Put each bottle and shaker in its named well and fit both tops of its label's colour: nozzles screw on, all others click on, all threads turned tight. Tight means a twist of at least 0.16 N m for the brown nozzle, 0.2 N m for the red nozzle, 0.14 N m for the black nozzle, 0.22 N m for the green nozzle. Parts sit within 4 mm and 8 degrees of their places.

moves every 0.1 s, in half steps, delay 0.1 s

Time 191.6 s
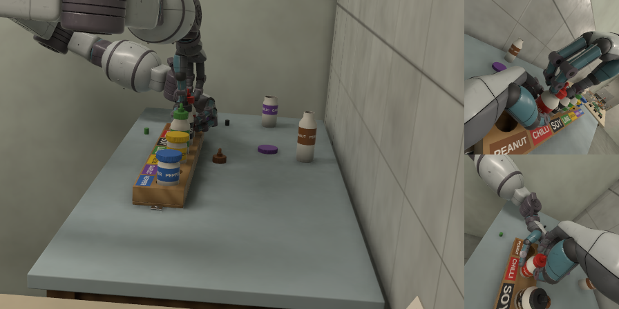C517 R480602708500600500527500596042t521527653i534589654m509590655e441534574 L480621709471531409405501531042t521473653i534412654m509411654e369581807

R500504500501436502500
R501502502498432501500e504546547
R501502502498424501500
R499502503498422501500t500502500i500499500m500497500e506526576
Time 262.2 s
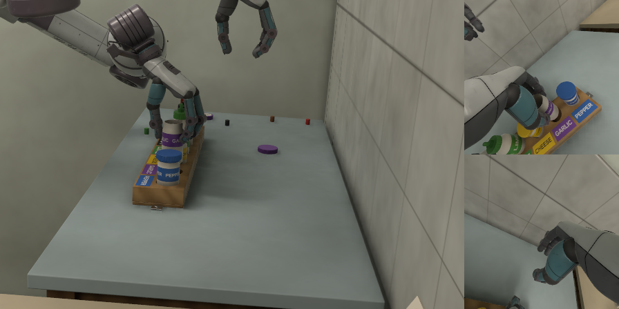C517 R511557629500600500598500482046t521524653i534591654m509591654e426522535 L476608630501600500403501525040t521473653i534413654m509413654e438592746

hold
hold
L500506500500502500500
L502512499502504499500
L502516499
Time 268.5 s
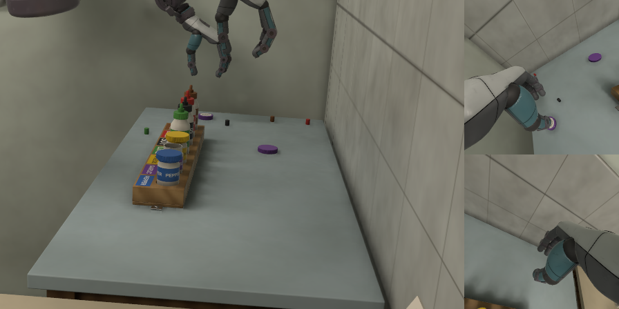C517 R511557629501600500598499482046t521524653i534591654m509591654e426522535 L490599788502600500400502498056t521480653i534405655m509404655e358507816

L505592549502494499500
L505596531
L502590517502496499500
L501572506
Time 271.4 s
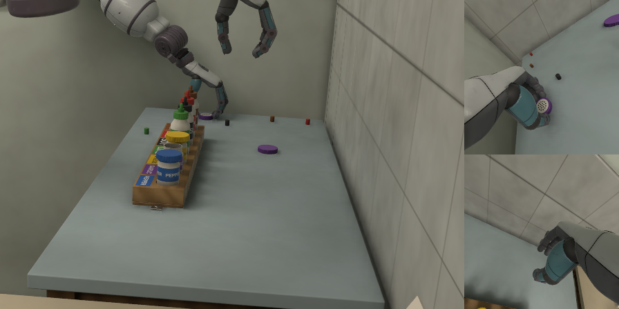C517 R511557629500600500598500482046t521524653i534591654m509591654e426522535 L491636800502600501400502492041t521473653i534411655m509412654e368522817

L501426497500502500500e476468501
L499406494
L498394483498504501500
L496396471499506503500
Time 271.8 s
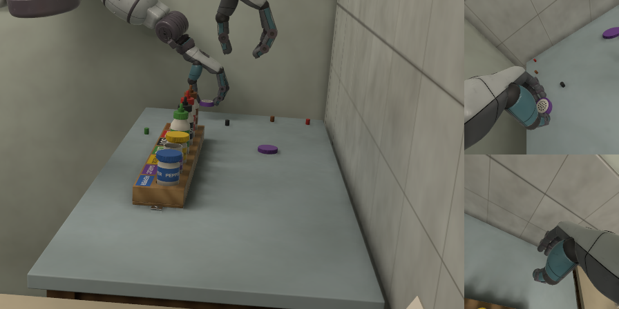C517 R511557629500600500598500482046t521524653i534591654m509591654e426522535 L491622799503600501400503492041t521473653i534412655m509412655e363515817

L495404451499506503500
L494414433499506503500
L493430418497506504500
L491446405497506504500
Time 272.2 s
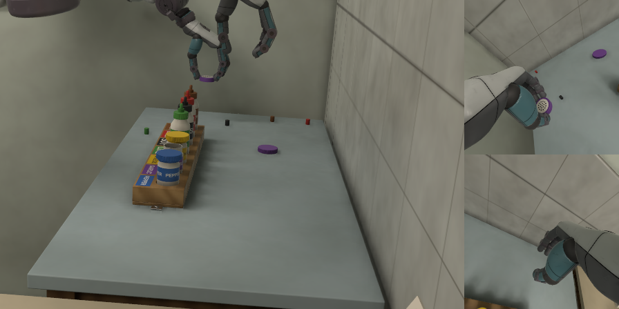C517 R511557629500600500598500482046t521524653i534591654m509591654e426522535 L490601790502600500400502497041t521473653i534412655m509412655e359507816

L489464397499506503500e513522502
L489476393499506503500
L490486390499506503500
L489494388499506503500
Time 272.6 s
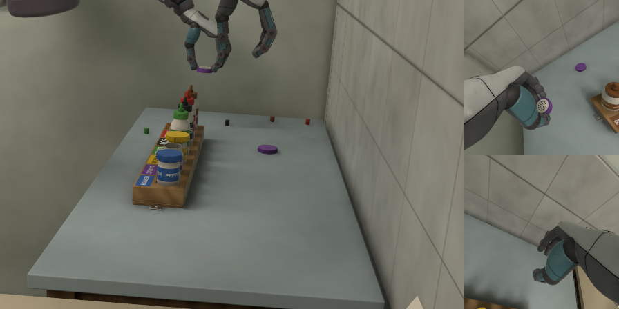C517 R511557629500600500598500482046t521524653i534591654m509591654e426521535 L488592768500600500400500501041t521473653i534412655m509412655e360510817

L489496388499506503500
L489496388499506503500
L489498388499506503500
L489498388498506501500
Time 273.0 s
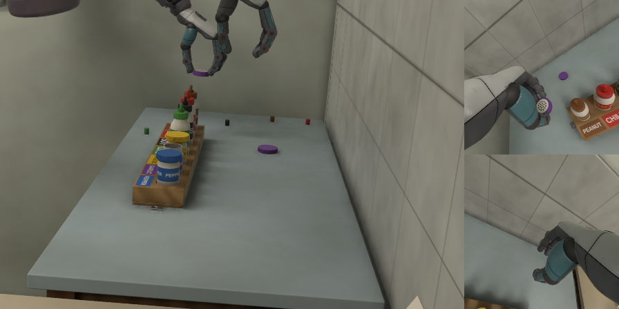C517 R511557629500600500598500482046t521524653i534591654m509591654e426522535 L486590745498600500400498505041t521473653i534412655m509412655e370522817

L489496388498506501500
L489496388499506503500
L488496387499506503500e585602456
L488498387499506503500e588594445
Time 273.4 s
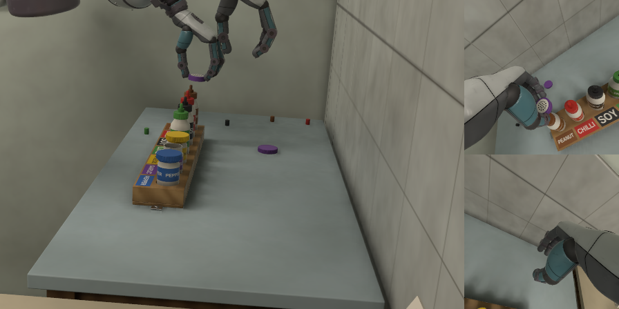C517 R511557629501600500598500482046t521524653i534591654m509591654e426522535 L484589721497600499400497509041t521473653i534412655m509412655e385543812

L489496388501506502500e591586437
L489496388501506502500
L488496387499506503500
L488496387499506503500
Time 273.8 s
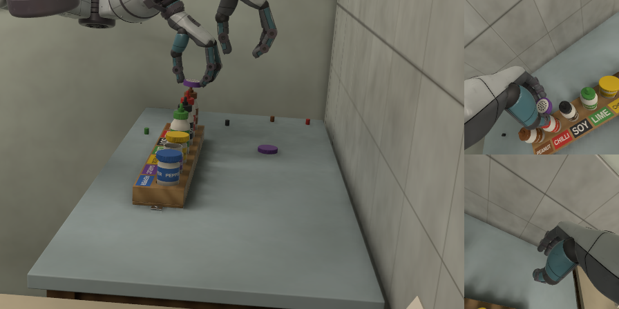C517 R511557629500600500598500482046t521524653i534591654m509591654e426522535 L482589697496600499401496513041t521473653i534412655m509412655e404562800

L489496388501506502500
L489498388501504502500
L489498388499504503500e575534402
L489500388499506503500e571526402
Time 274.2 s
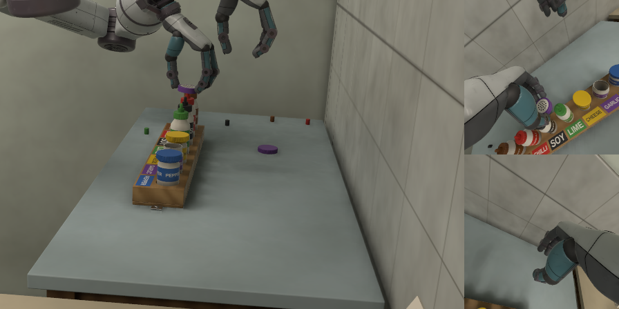C517 R511557629500600500598500482046t521524653i534591654m509591654e426522535 L481588673494600499401495516041t521473653i534412655m509412655e423574780

L487504389501506502500e563526400
L487514389500506500500e554528400
L489526393498506501500e541528406
L489544402499506503500e528534415
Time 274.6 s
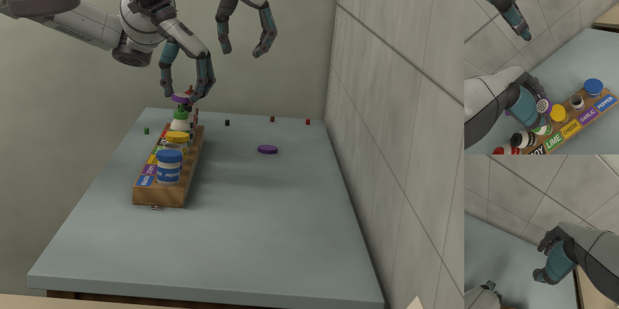C517 R511557629501600500598499482046t521524653i534591654m509591654e426521535 L479589649493600499402493520041t521473653i534412655m509412655e437580759

L492560421499506503500e511536438
L495572442498506501500e497538463
L495568469e488534486
L498552488498502501500e487524500
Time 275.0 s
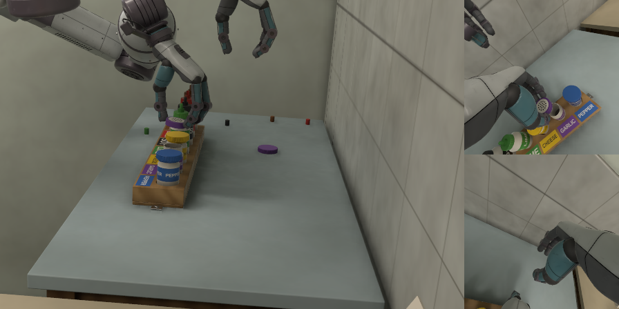C517 R511557629500600500598500482046t521524653i534591654m509591654e426522535 L477601631491600499403491524041t521473653i534412655m509412655e441587745

L499528498500502500500
hold
hold
hold
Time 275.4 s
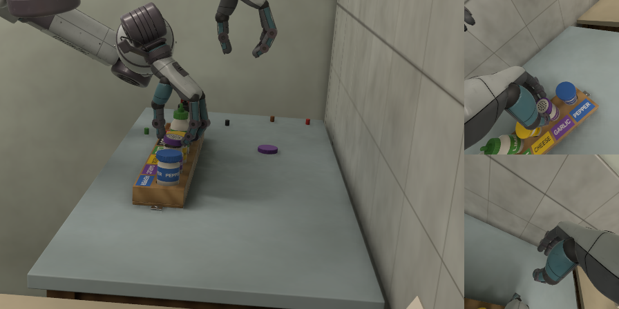C517 R511557629501600500598500482046t521524653i534591654m509591654e426522535 L477608629491600500404491526041t521473653i534412655m509412655e440590745

L501502502496500500500
L500502504493500499500
L499502507494500497500
L498502505495500498500
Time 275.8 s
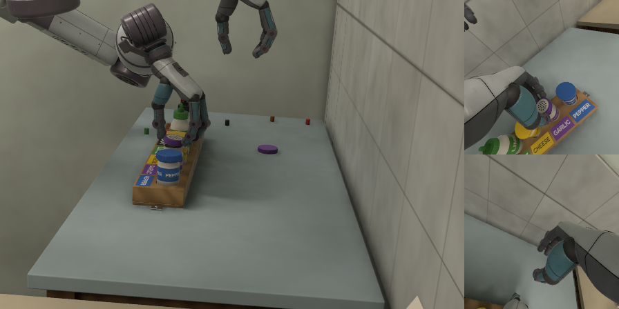C517 R511557629500600500598500482046t521524653i534591654m509591654e426522535 L477608630491600497404492526041t521473653i534412655m509412655e438591746

L498504501
L499508498
L499512498
L497514499499500498500
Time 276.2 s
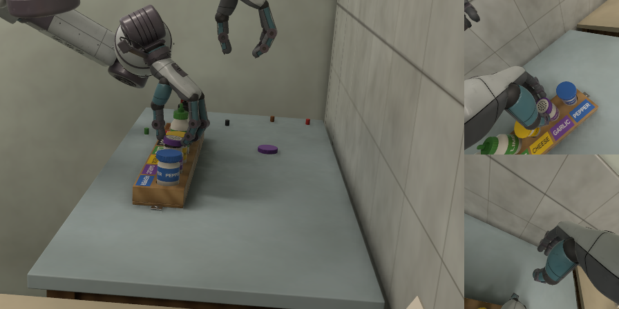C517 R511557629501600500598500482046t521524653i534591654m509591654e426522535 L477608630492600495404493526041t521473653i534412655m509412655e437592748

L495512498503500492500
L495510498506500486500t500493499i499504499m499504499
L495506498505500484500t500498500i500501500m500501500
L495506498504500487500t500501500i500499500m500499500
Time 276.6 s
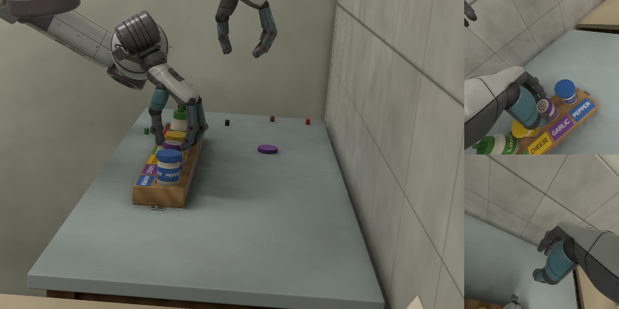C517 R511557629500600500598500482046t521524653i534591654m509591654e426522535 L476611630497600497403498526041t521473653i534412655m509412655e436593748

hold
Li500499500m500499500
Lt500501500i500499500m500499500
Lt500503500i500497500m500497500
Lt500504500i500496500m500496500
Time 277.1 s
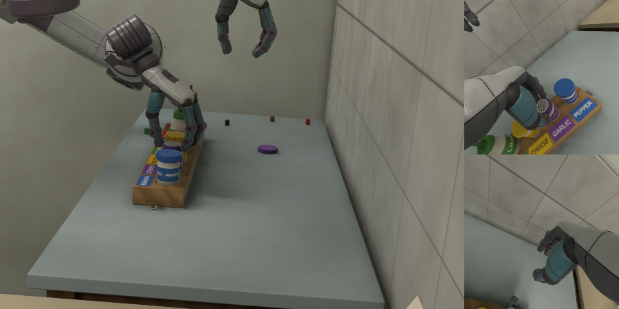C517 R511557629501600500598500482046t521524653i534591654m509591654e426522535 L476612630503600499404503526044t521475653i534410655m509410655e436593748

hold
Lt500499500i499500500m500500499
L500488500t500502500i500498500m500498500
L501468502t500505500i500495500m500494500
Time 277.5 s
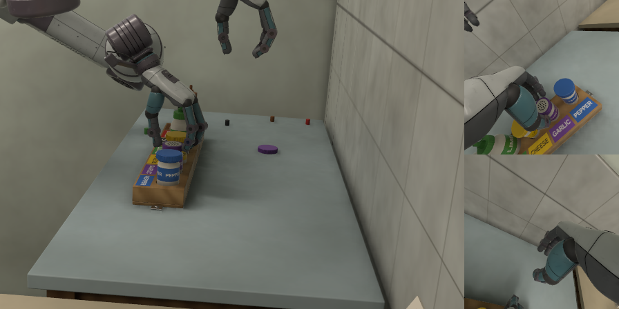C517 R511557629500600500598500482046t521524653i534591654m509591654e426522535 L476612630503600499404503526051t521478653i534406655m509407655e436593748

L505450506500502500500t500506500i500494500
L512438514500504500500e516464510
L527442534500506500500
L540458556500508500500
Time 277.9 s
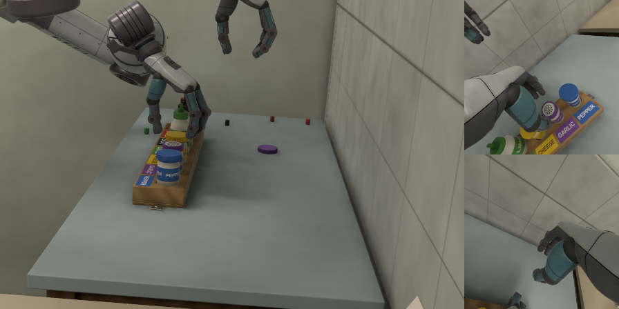C517 R511557629500600500598500482046t521524653i534591654m509591654e426522535 L477603631503600499404504527061t521482653i534401655m509401655e438589748

L551482572500508500500
L559498582500508500500
L562512585500508500500e463474580
L562518585500508500500e461474577
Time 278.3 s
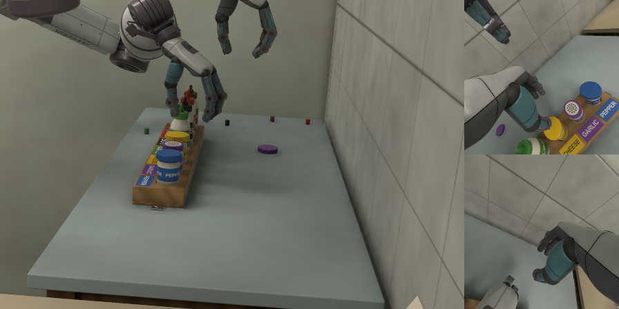C517 R511557629501600500598500482046t521524653i534591654m509591654e426522535 L487598645503600499406503533062t521483653i534401655m509401655e434583761

L561522583500508500500e459476569
L560522581500508500500e460478562
L561524583500508500500
L560526584499508498500
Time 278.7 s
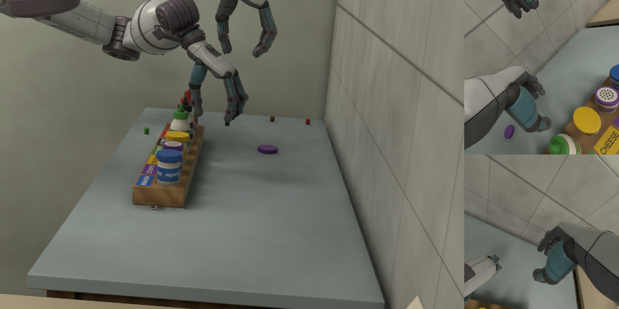C517 R511557629501600500598499482046t521524653i534591654m509591654e426522535 L498601661503600499408503538062t521483653i534401655m509401655e426577776

L561524583499508498500
L561524583500508500500
L561524583500508500500
L560524581500508500500e480482526
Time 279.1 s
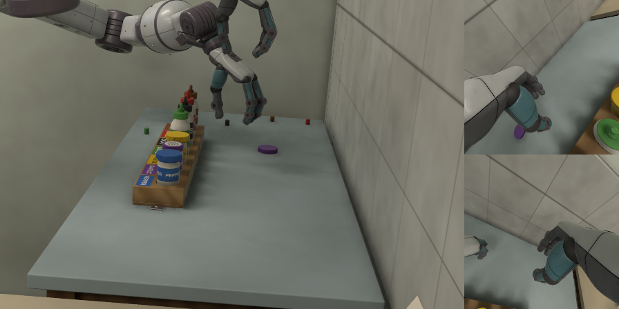C517 R511557629501600500598499482046t521524653i534591654m509591654e426522535 L512607682503600499411503545062t521483653i534401655m509401655e419574784

L559526582499508498500e484482522
L560524581499508498500
L559532582500508500500
L560536579500508500500
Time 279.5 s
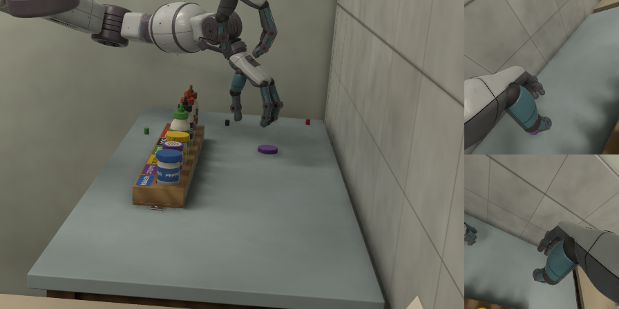C517 R511557629501600500598499482046t521524653i534591654m509591654e426522535 L524612699502600499414503551062t521483653i534401655m509401655e415571789

L551550568500508500500
L540560556500508500500
L527562538502506499500
L515552519501504497500
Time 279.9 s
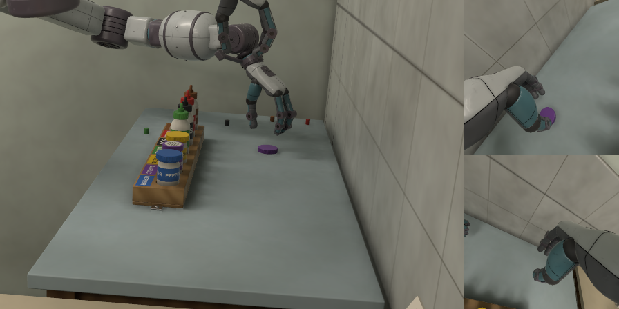C517 R511557629501600500598499482046t521524653i534591654m509591654e426522535 L535622714501600498417502556062t521483653i534401655m509401655e415573788

L505534506
hold
hold
hold
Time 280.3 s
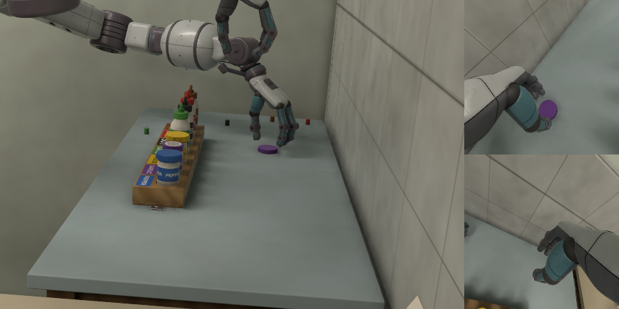C517 R511557629501600500598500482046t521524653i534591654m509591654e426522535 L537630717502600498418503558062t521483653i534401655m509401655e415575787

L498504501
L497514499
L497526499
L497528499500502500500
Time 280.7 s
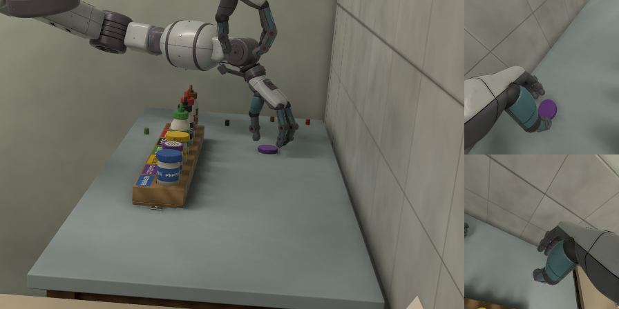C517 R511557629501600500598500482046t521524653i534591654m509591654e426522535 L537631717502600499418503558062t521483653i534401655m509401655e415576787

L499522498e502500499
L500512500
L500502500
hold
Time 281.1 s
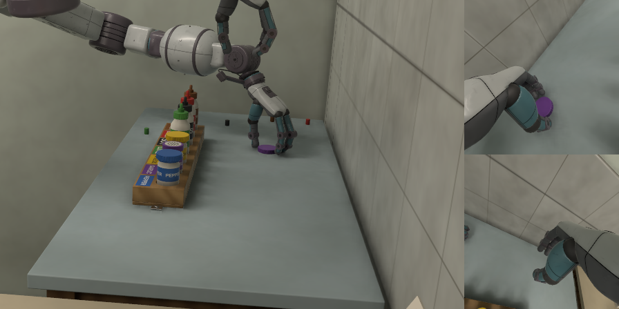C517 R511557629501600500598500482046t521524653i534591654m509591654e426522535 L537635717502600499419503558062t521483653i534401655m509401655e415576787

Lt500496500i500502500m500502500
Lt500493500i500505500m500505500
Li500509500m500509500
Li500505500m500505500
Lt500496500i500505500m500505500
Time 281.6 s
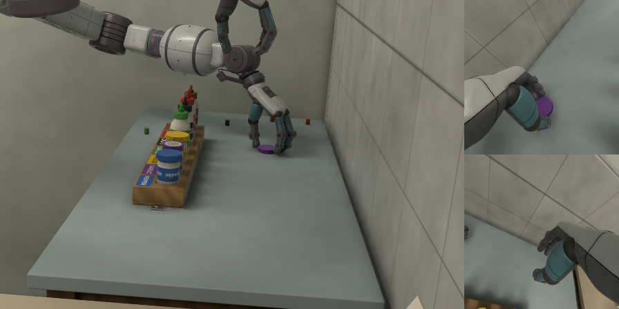C517 R511557629501600500598500482046t521524653i534591654m509591654e426522535 L536635717502600499419503558053t521478653i534406655m509405655e415576787

Lt500499500i500501500m500501500
Lt501495499i500503499m500503499
Lt501490498i499504499m500504498
L500498500t501489498
L500480500t501489499i499505500m500505499
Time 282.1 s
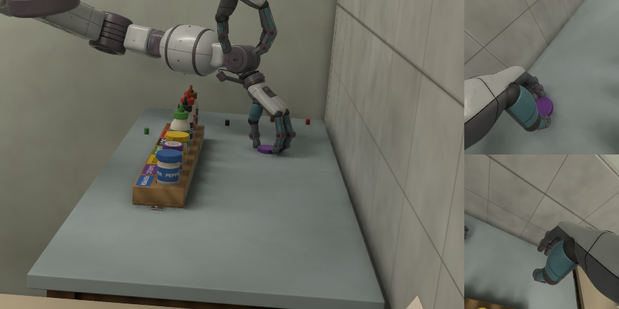C517 R511557629500600500598500482046t521524653i534591654m509591654e426522535 L536635717502600499419503558049t521478653i534409654m509408654e415576787

L497458495
L488436481501500502500
L475426466502500504500
L462428445
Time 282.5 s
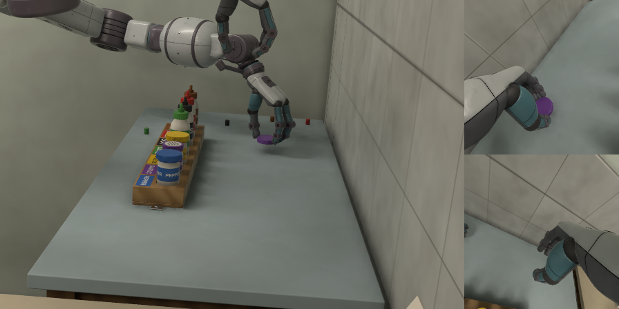C517 R511557629500600500598500482046t521524653i534591654m509591654e426522535 L535626714502600499419502558048t521477653i534409655m509408654e415574788

L450442429500500504500
L442456420
L440466416499500503500
L439476414500500504500e514500488
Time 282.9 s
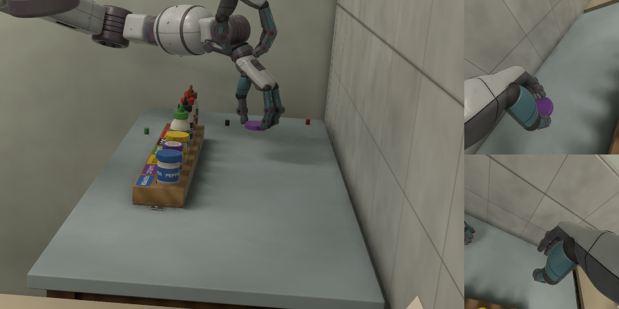C517 R511557629500600500598500482046t521524653i534591654m509591654e426522535 L524614699500600499419500558048t521477653i534409655m509408654e416571788

L439480413
L439480413500500504500
L439482413
L439480413499500503500
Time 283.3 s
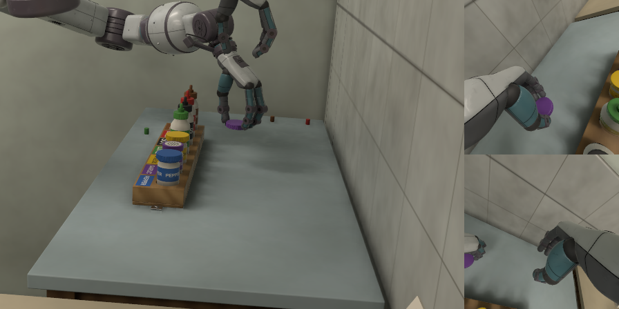C517 R511557629500600500598500482046t521524653i534591654m509591654e426522535 L511609680498600500418498558048t521477653i534409655m509408654e419573784

L436480412499502503500
L437480413500502504500e531512459
L439482413500500504500e533512456
L439482413e535514450
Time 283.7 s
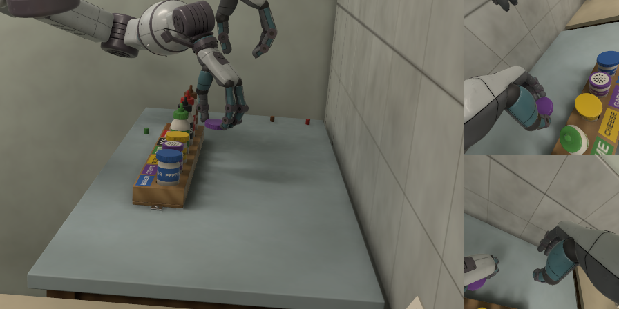C517 R511557629500600500598500482046t521524653i534591654m509591654e426522535 L498605661496600499419497558048t521477653i534409655m509408654e425576777

L439482413500500504500
L439482413
L439484414499500503500
L444498423499502503500
